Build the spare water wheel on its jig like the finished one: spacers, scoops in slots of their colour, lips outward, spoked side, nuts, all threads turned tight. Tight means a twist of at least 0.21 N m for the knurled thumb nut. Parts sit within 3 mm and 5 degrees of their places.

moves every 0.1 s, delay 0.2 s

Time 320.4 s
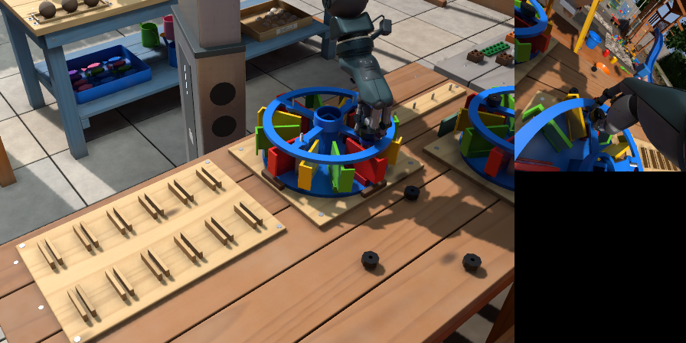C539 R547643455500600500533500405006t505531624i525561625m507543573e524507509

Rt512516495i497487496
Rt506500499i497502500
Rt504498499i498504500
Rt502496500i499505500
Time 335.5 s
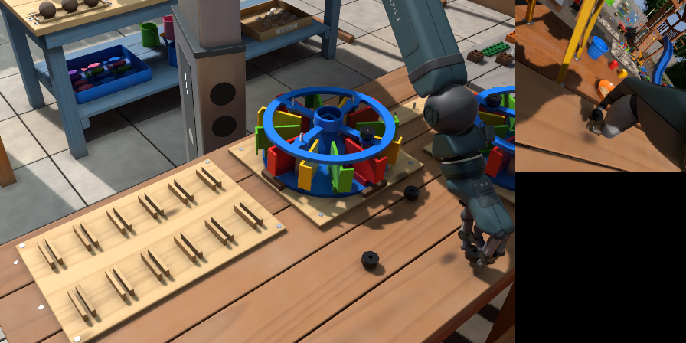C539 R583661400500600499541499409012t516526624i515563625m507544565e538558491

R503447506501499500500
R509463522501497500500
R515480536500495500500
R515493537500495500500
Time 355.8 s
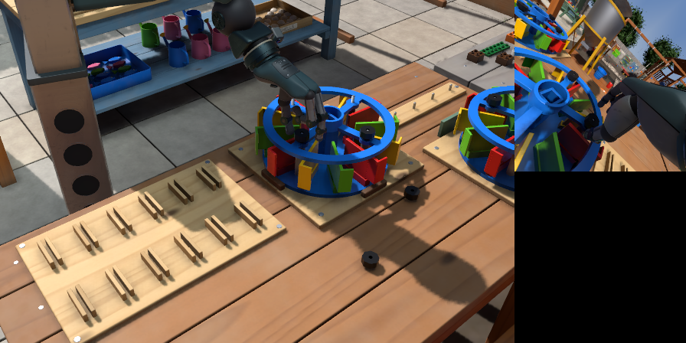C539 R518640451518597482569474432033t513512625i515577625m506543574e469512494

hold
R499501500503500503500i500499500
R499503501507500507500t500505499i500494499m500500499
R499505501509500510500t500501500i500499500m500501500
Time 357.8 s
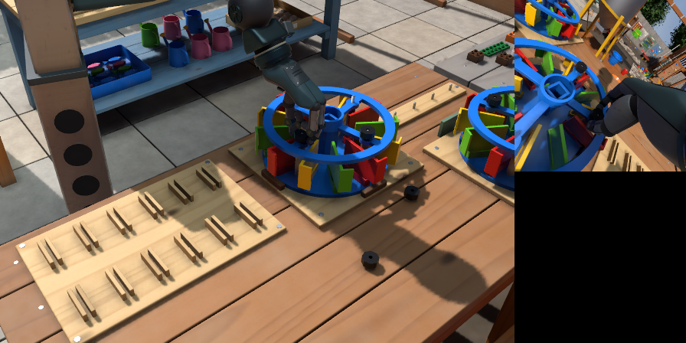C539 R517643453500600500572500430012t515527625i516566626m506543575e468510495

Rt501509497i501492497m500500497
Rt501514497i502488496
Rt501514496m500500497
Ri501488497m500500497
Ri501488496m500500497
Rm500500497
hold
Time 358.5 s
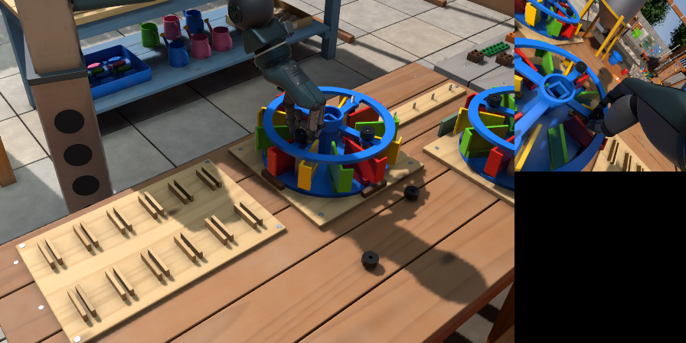C539 R517643453500600500572500430010t515529624i515564625m506544569e468510495

Rt501507498i501494498m500500502
Rt500496500i500504500m500500504
Rt499496500i502505500m500500505
Rt493497500i507503500
Rt487502500i512498500m500501503
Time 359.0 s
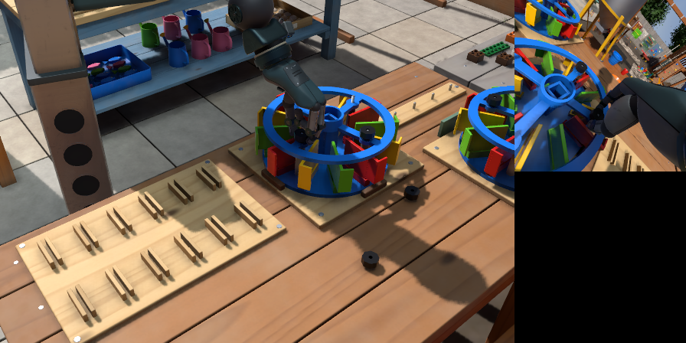C539 R517643453500600500572499430014t515526624i516567625m506544572e468510495

Rt485506500i514494500
Rt490508500i510492500m500501502
Rt498510500i502491500
Rt507513499i495487498m500500502
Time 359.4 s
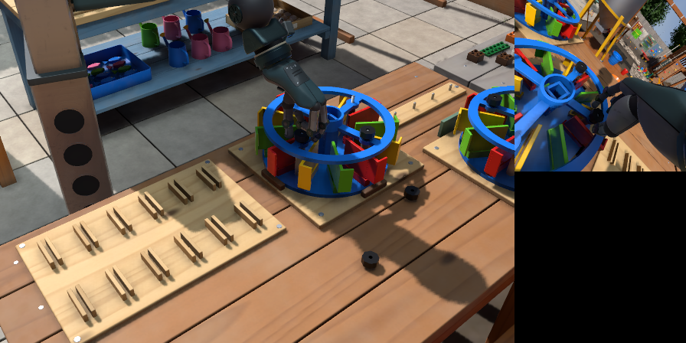C539 R517643453500600500572500430009t500529624i531563625m506544575e468510495

Rt511514498i492486496
Rt512509499i494490496
Rt512508499i494491496
Rt513509498i494491496
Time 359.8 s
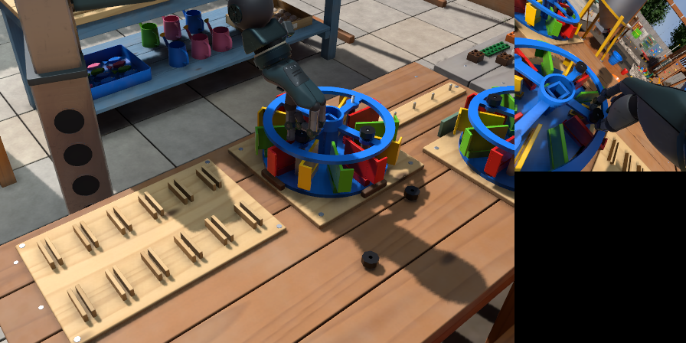C539 R517643453500600500571500430001t502535624i528558625m506544577e468510495

Ri493491496
Rt513511497
Rt514512496i494489495
Rt514513495i494489495
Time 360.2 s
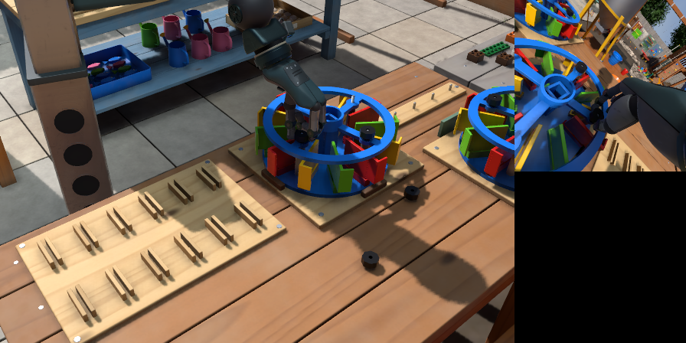C539 R517643453500600500572499430006t504532624i524561626m506544577e468510495

Rt514514495m500500501
Ri497487496
Rt507499500i498502500
Rt506496500i499505500
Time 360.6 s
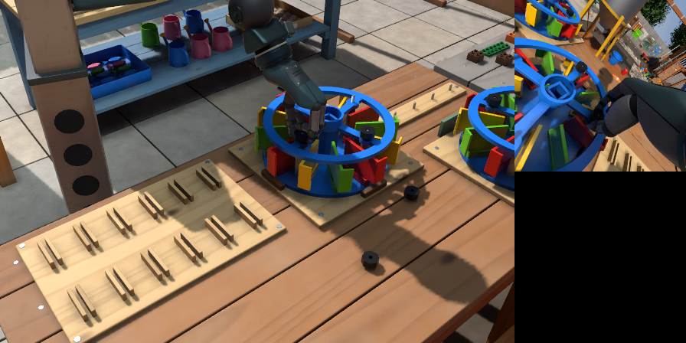C539 R517643453500600500572499430010t511529624i517563625m506544577e468510495

Rt504496500i499505500
Rt497497500i503503500
Rt489501500i510500500
Rt484505500i515495500
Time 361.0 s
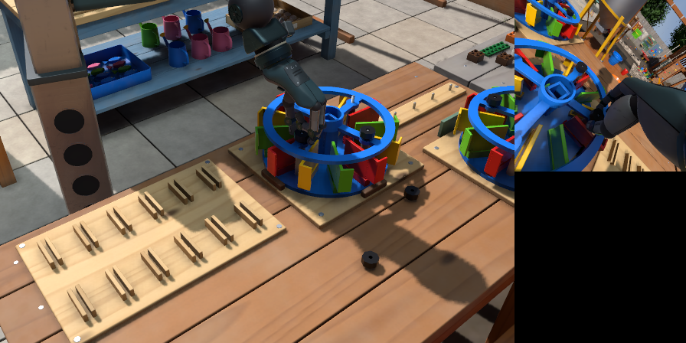C539 R517643453500600500572499430017t516525624i516568625m506545578e468510495

Rt485508500i514493500
Rt494509500i506491500
Rt504512499i498489498
Rt510514498i492486496
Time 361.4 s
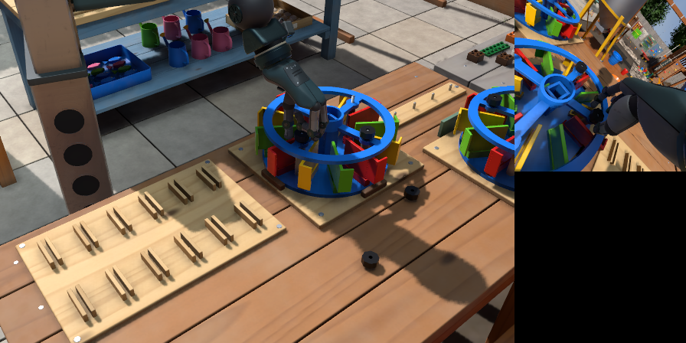C539 R517643453500600500572500430007t499531624i532562626m506545578e468510495

Rt512510499
Rt512508499
Ri495491497
Rt513509498i494491496
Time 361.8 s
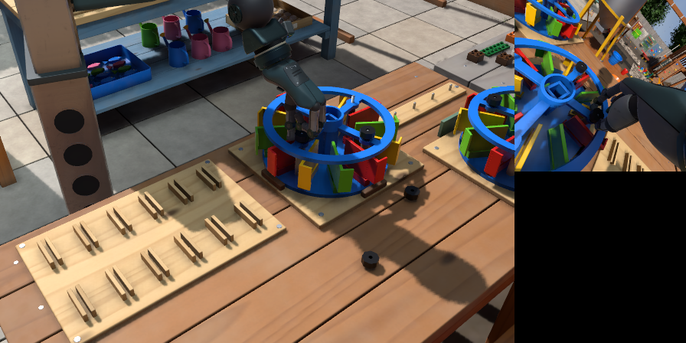C539 R517643453500600500572500430002t501534624i528558625m506545578e468510495

Rt514509497i493491496
Rt515510497i493491496
Rt516511496i493490495
Rt517513496
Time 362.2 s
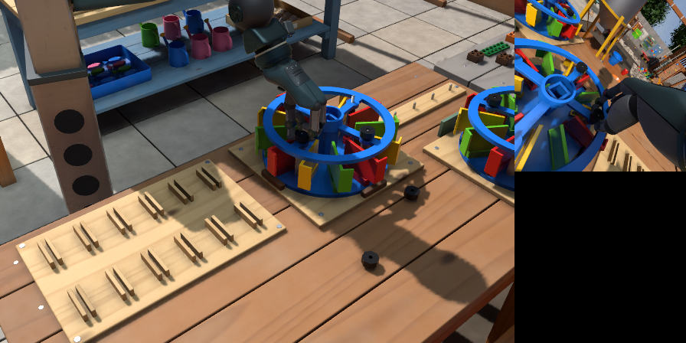C539 R517643453500600500572499430005t502532624i524560625m506545578e468510495

Ri497488496
Rt512499501i497502501
Rt511497501i497505501
Rt510495500i497506500
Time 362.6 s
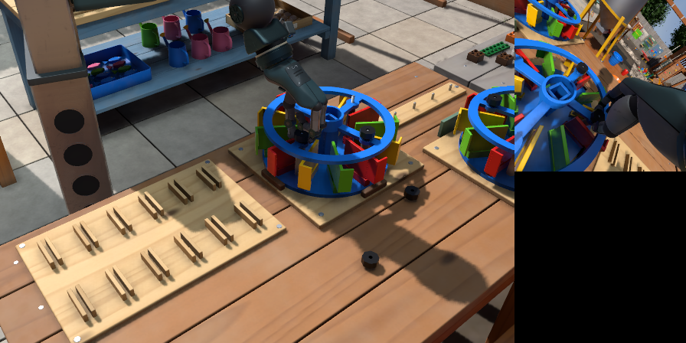C539 R517643453500600499572499431010t507529624i517563625m506545578e468510495

Rt502497499i500504499
Rt493499499i508501499
Rt486504500i514497500
Rt484508500i515493500
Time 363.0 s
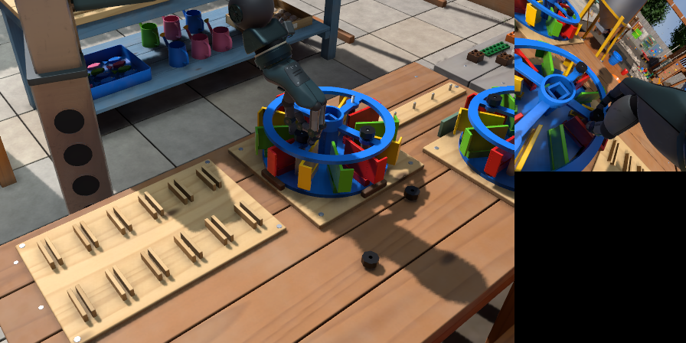C539 R517643453500600500572500430017t515524624i515568625m506545578e468510495

Rt489509501i509492500
Rt500511500i501490499
Rt508513499i494487497
Rt512514498i493486496
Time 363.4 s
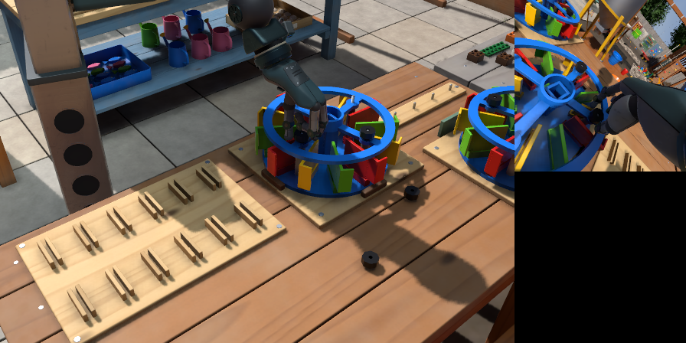C539 R517643453500600500571500430007t499531624i531562625m506545578e468510495

Rt513509499i494490497
Ri494490496
Rt513509498i493491496
Rt514510497i493490495
Rt515511496i493490495
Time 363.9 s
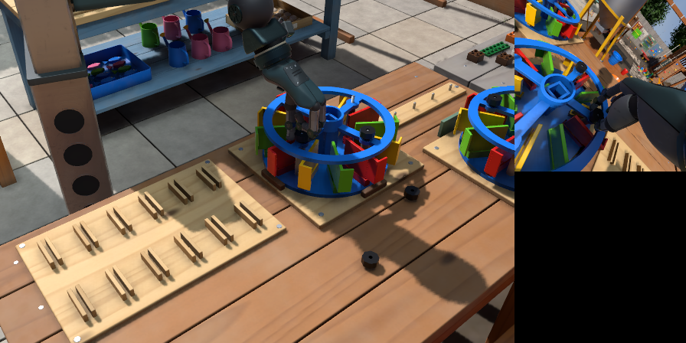C539 R517643453500600500572499430004t501533624i528559626m506545578e468510495

Rt515512496i493489495
Rt515513496i494489496
Rt515514496
Ri498488496
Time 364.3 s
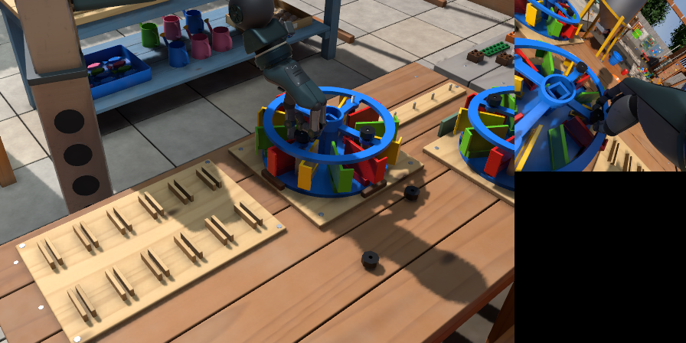C539 R517643453500600500572499430008t505530623i520562625m506545578e468510495

Rt512498500i497504500
Rt511495501i497506500
Rt509495500i498506500
Rt498498500i504503500
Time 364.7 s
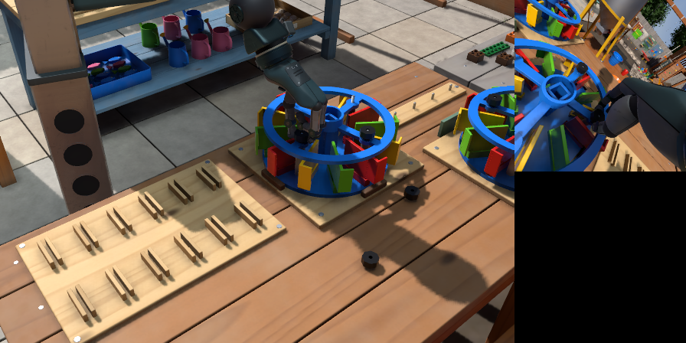C539 R517643453500600499572499431010t507528624i517563625m506545578e468510495

Rt488502500i511499500
Rt484506500i515494500
Rt487509500i512492500
Rt496510500i505491499
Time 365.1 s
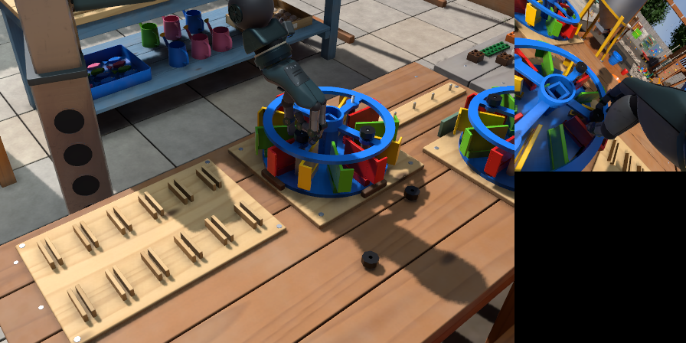C539 R517643453500600500572500430016t508525624i522568626m506545578e468510495

Rt505512499i497488497
Rt511514498i493486496
Rt513510499i494490497
Ri493490497
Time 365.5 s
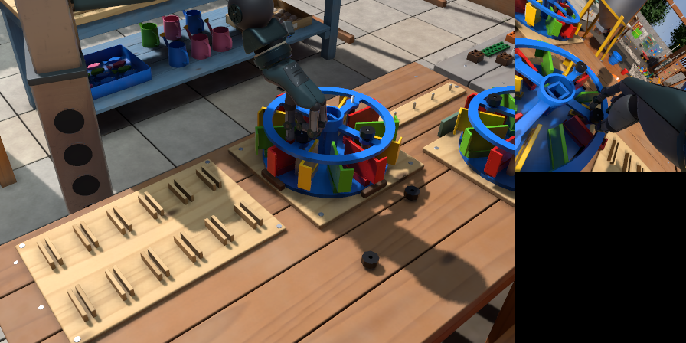C539 R516643453500600500571500430003t501534624i530558625m506545578e468510495

Rt512509498i493491496
Rt513510498
Rt514511497i493490496
Rt514512496i493490496
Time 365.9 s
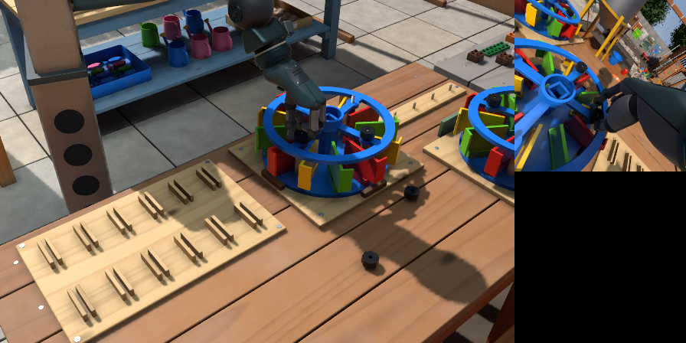C539 R517643453500600500572500430004t502532625i527559625m506545578e468510495

Rt515513496i493489496
Rt515514496
Rt515514496i497488496
Rt512499500i497503500
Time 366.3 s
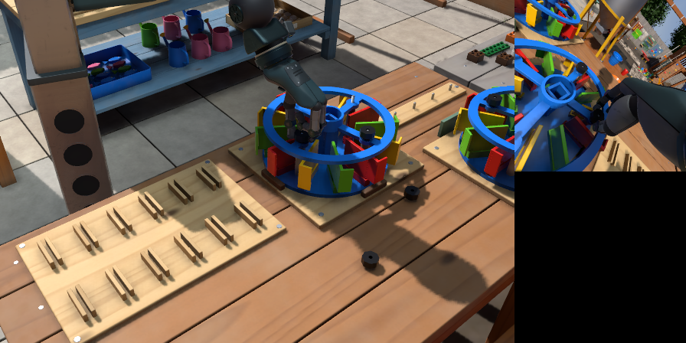C539 R517643453500600499572499430008t505530624i520562626m506545578e468510495

Rt511496500i497506500
Rt510496500i498506500
Rt501498500i502504500
Rt491500500i509500500
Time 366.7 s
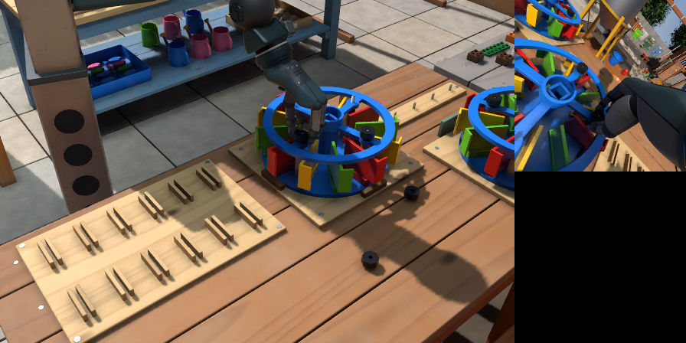C539 R517643453500600500572499430015t514526624i515567626m506545578e468510495

Rt484504500i514496500
Rt484508500i514493500
Rt492509500i508492499
Rt502511500i499489498
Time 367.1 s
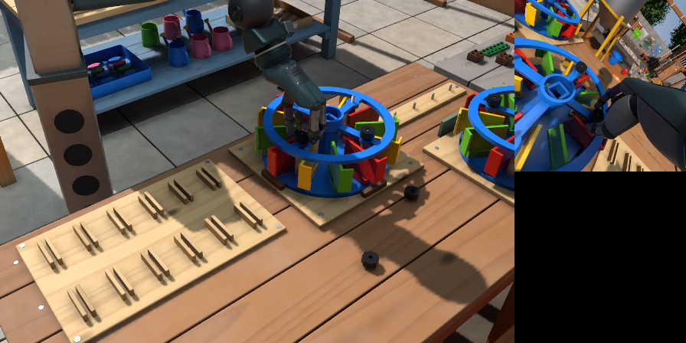C539 R517643453500600500572500430014t505526624i526567626m506545578e468510495

Rt509514498i493486496
Rt511514498i492486496
Rt512509499i494490497
Rt513509499
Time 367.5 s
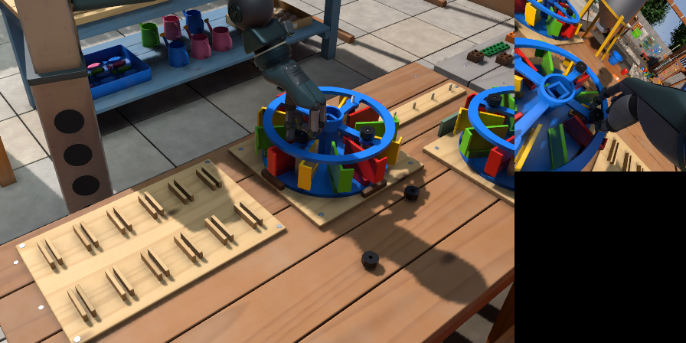C539 R517643453500600500572500430002t500534624i529558625m506545578e468510495

Rt514510498i494491496
Rt514510497i493490495
Rt515511496i493490495
Rt515512496i493489495
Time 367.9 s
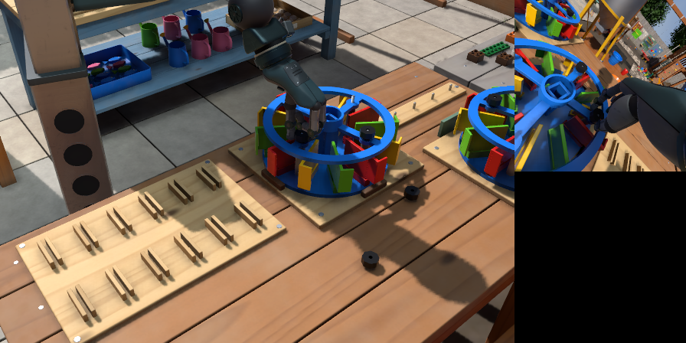C539 R517643453500600500572499430004t502532624i527559626m506545578e468510495

Rt515513496i494489496
Rt515514496
hold
Rt511497500i498504500
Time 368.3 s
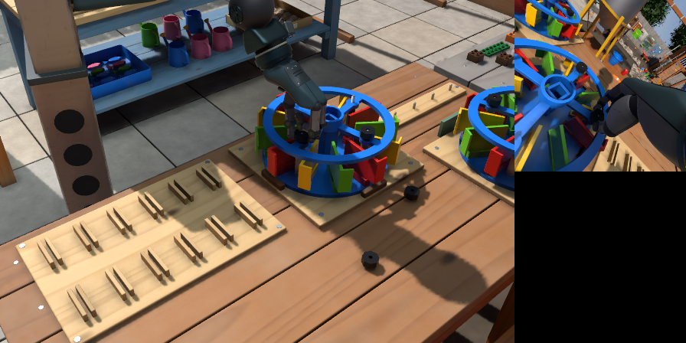C539 R517643453500600499572499430008t505530623i519562625m506545578e468510495

Rt511495500i498507500
Rt507496500i499506500
Rt496499500i505502500
Rt487503500i512498500
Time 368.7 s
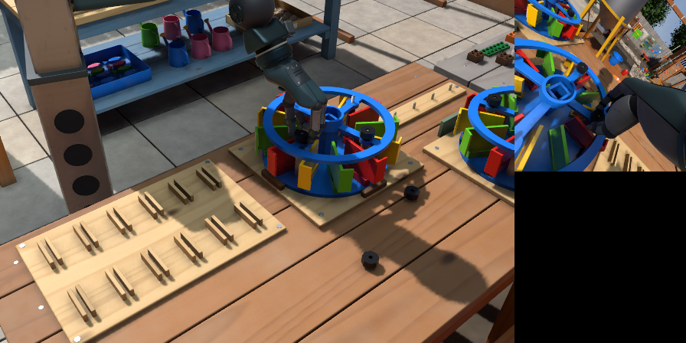C539 R517643453500600500572499430015t515525624i515567625m506545578e468510495

Rt484507500i515494500
Rt488508500i511492500
Rt498510500i503490499
Rt507513499i496487497
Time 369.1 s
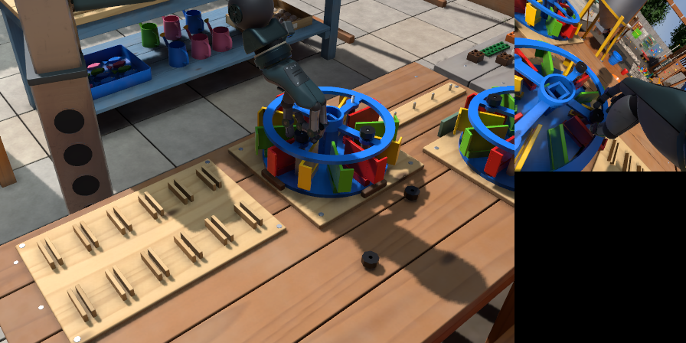C539 R517643453500600500572500430013t504527624i526566626m506545578e468510495

Rt511514499i492486496
Rt513509500i494490497
Rt513509499i494490497
Ri494491496
